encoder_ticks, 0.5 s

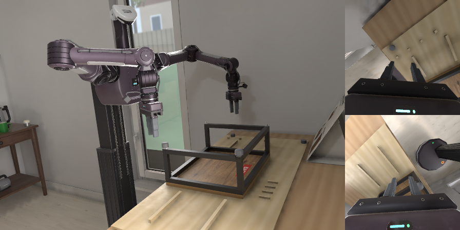R joints 129 66 -128 118 -81 12 80, 410 -312 274, 0 0 -100, -85 52 0, 34. L joints 114 71 -131 87 -72 9 -26, 456 480 185, 0 0 -100, 76 -64 0, 46. Torso joints 856. Base. Camera 1045 -1185 564, -52 83 -21, 86 51 -9
3518,2799,592,3394,1121,2187,2954,34,3346,2854,559,3032,1223,2148,1753,46,856,0,0,2048

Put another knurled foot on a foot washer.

3519,2798,592,3393,1120,2189,2954,34,3146,2900,635,2971,1340,2113,1774,46,855,0,0,2048
